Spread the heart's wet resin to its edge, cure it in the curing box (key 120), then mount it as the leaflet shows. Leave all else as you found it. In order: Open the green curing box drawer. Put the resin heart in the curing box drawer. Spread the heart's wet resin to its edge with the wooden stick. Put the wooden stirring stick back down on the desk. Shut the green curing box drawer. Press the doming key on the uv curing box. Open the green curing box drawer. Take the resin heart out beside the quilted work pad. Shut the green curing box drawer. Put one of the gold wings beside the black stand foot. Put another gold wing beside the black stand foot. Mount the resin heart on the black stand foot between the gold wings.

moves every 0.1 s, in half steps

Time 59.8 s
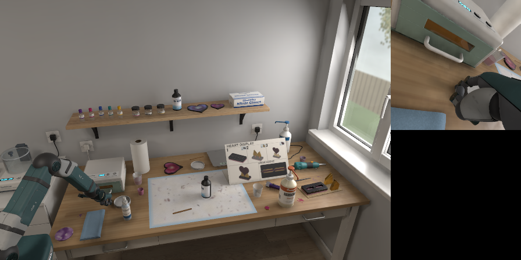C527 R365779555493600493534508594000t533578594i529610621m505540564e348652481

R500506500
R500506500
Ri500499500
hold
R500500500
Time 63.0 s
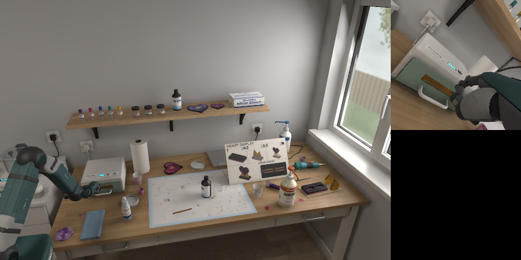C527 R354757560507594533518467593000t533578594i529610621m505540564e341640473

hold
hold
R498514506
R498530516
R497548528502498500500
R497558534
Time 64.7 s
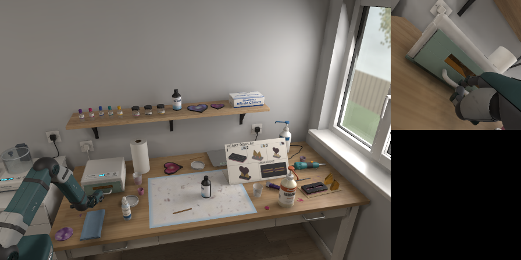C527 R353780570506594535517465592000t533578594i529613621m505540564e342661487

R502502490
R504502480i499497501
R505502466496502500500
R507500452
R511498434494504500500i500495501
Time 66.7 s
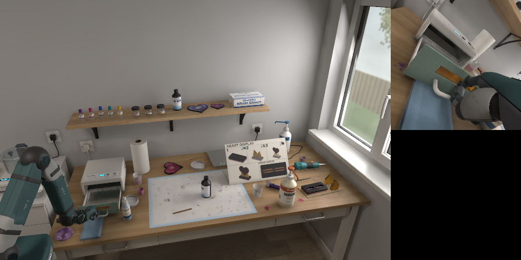C527 R359768523507598521529478593000t533578594i529607622m505540564e346637468

R500410504i500503499
R500410510
R498428512
R498450512
R500474508
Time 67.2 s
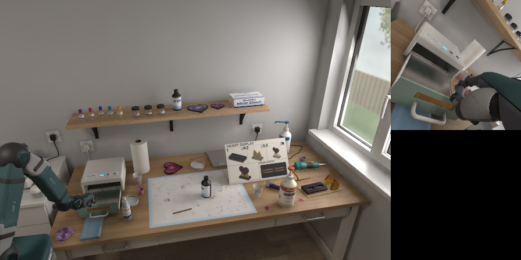C527 R359749525506598521528478593000t533578594i529610621m505540564e340624451

R500490504502500500500
hold
hold
R500480500
R502456500498500500500
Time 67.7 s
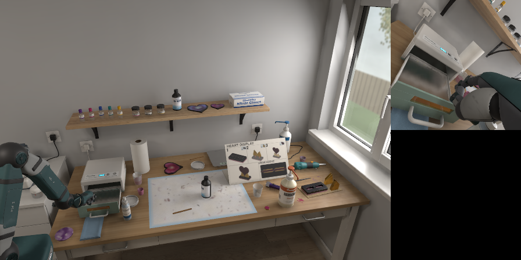C527 R359747526506597522528477593000t533578594i529610621m505540564e339623449

R510428508494500498500
R522414518490500498500
R539412533482500498500
R551422541476500501500
R549442539478500500500
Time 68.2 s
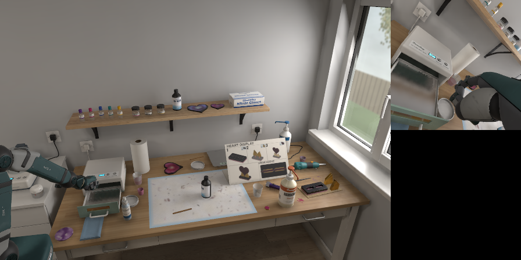C527 R366727531507599510528488595000t533578594i529610621m505540564e337617437

R537460527484500500500
R518480512
R508492504
hold
hold
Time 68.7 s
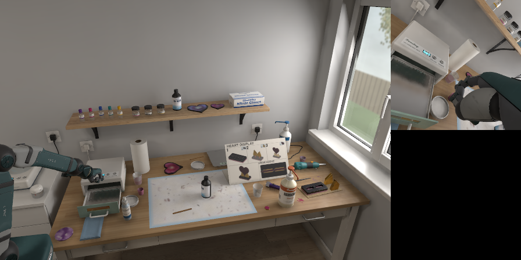C527 R370722535507600503528495596000t533578594i529610621m505540564e338618438

hold
Rt501492510i499503498m500500505
Rt500464528i496510494m500508528
Rt490418528i494516490m500538549
Rt486402504i494515488m499574541
Rt487427490i496510492m499581515
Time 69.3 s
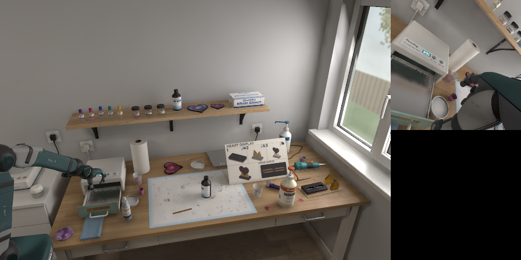C527 R370722535507600503528495596080t525505626i523625612m505576614e338618438

Rt490459482
Rt495483488i499502498m500522492
Rt498493494m500507496
Rt503497497
Rm500501499
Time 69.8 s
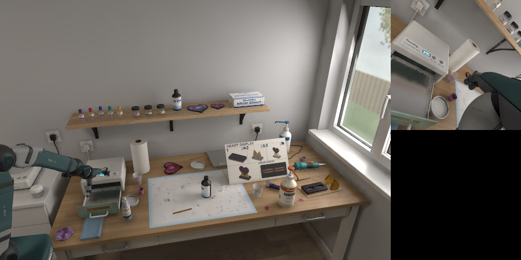C527 R370722535507600503528495596096t517463608i521630607m504630608e338618438

Rt498500498 B502500500
B506500500
B511500500
B517500501
B523500501
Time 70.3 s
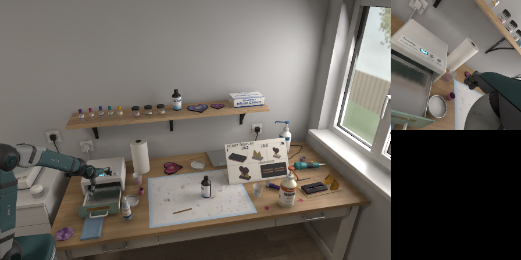C527 R374722535507600503528495596096t515464606i521630607m504630608e342618438

B528500501
B533500501
B538500501
B542500501
B547500501
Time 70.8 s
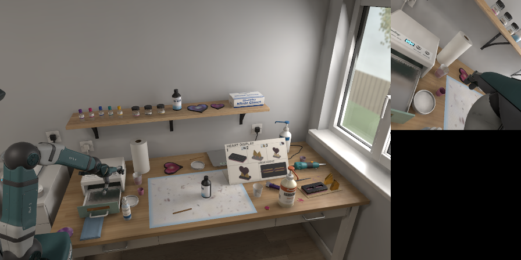C527 R391722537507600503528495596096t515464606i521630607m504630608e359618440

B551500502
B555500502
B559500502
B563500502
B567500502
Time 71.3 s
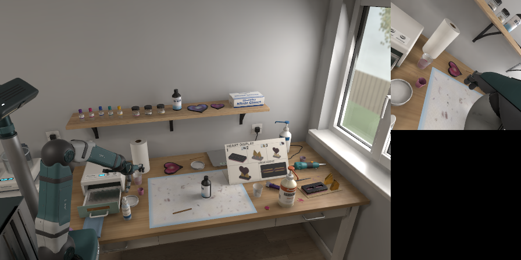C527 R423722542507600503527495596096t515464606i521630607m504630608e394618445

B569500502
B571500502
B573500503
B576500503
B578500503
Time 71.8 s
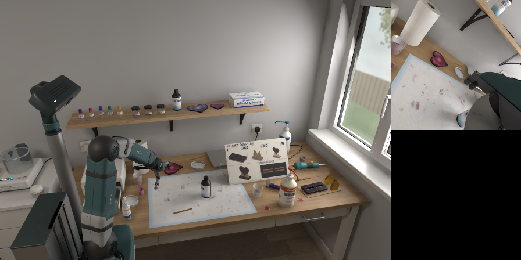C527 R455722547507600503526495596096t515464606i521630607m504630608e424618449

B579500503
B579500503
B579500502
B579500502
B579500503
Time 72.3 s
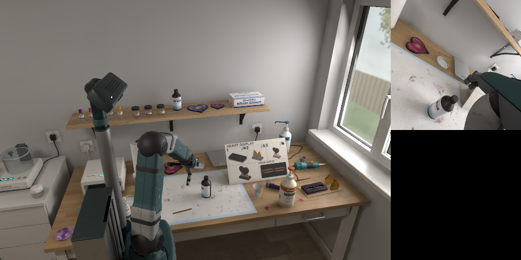C527 R494722553507600503526495597096t515464606i521630607m504630608e464618455

B578501503
B577501503
B576500501
B574500500
B572500501
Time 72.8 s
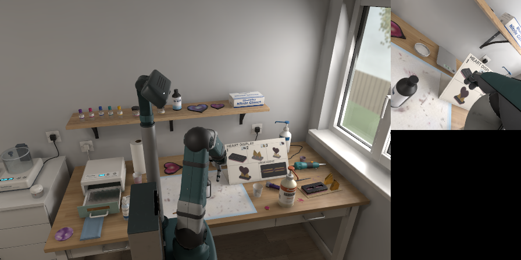C527 R532722559507600503525495597096t515464606i521630607m504630608e503618461

B569500502
B566500502
B563500502
B559500502
B556500502
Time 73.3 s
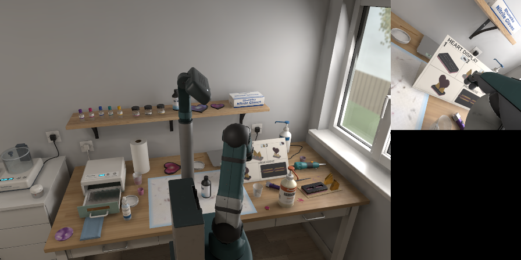C527 R564722565507600503524495597096t515464606i521630607m504630608e535618466

B551500502
B547500502
B543500501
B538500501
B533500501
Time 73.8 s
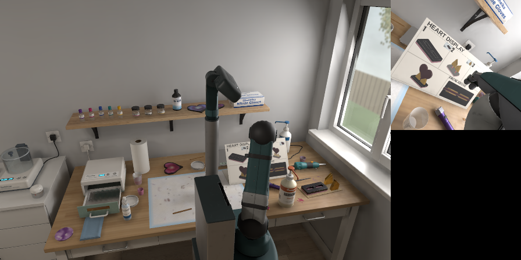C527 R589722569507600503524495597096t515464606i521630607m504630608e562618471

B528500501
B523500501
B517500501
B512500500
hold
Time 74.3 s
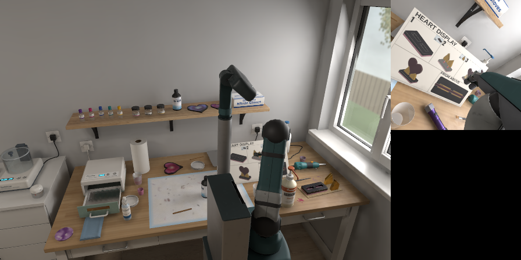C527 R597722571507600503523495597096t515464606i521630607m504630608e569618472

B502500501
B502500506
B504500513
B506500521
R498500500 B509501528
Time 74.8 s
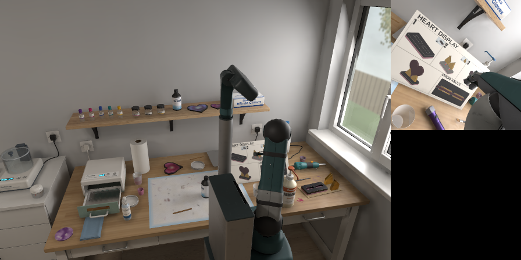C527 R595722572507600504520495598096t515464606i521630607m504630608e570618473

B511501536
B513501542
B514501548
B517501554
B518501560
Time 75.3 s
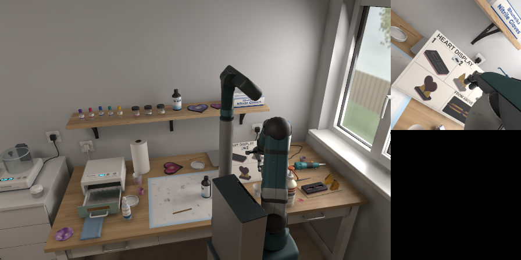C527 R581722580506600505505495600096t515464606i521630607m504630608e572618478

R500500500 B520502565
B522502571
B523502574
R500500500 B524502577
B525502581
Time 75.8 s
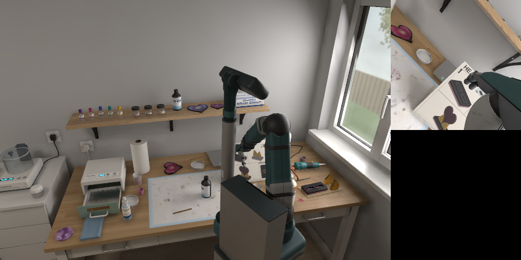C527 R556722587504600506479495598096t515464606i521630607m504630608e573618487

B526502584
B526502586
B527503588
R497500500500498500500 B527503589
B527503588
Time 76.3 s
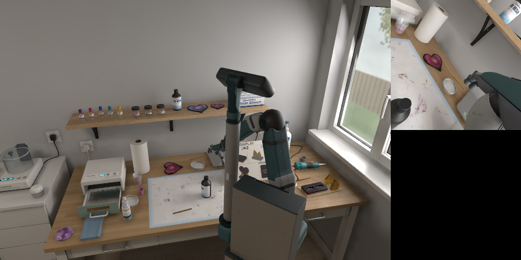C527 R523722587502600507449495586096t515464606i521630607m504630608e571618497

B527503586
R502498499500500500500 B527503586
B526503584
B525503582
B525502580
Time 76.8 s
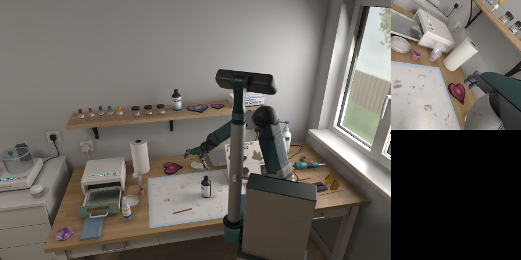C527 R493722578500600508425495566096t515464606i521630607m504630608e567618506

B524502576
B522502574
B520502570
B519502565
R500500500 B518502559
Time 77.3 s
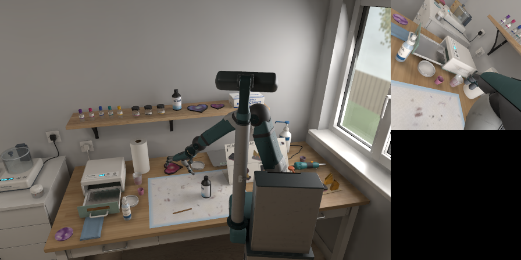C527 R472722563499600507411495545096t515464606i521630607m504630608e561618513

B516502553
R500500500 B514502547
B512502541
B510501535
B508501527
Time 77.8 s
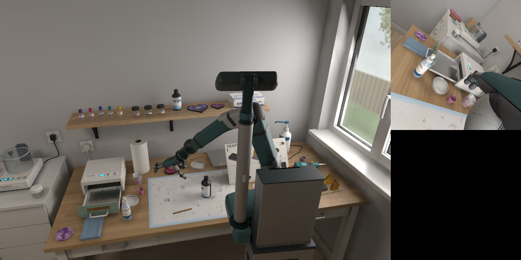C527 R460722551497600507405495530096t515464606i521630607m504630608e556618516

R500500500 B506501521
B504501514
R502500502
hold
hold
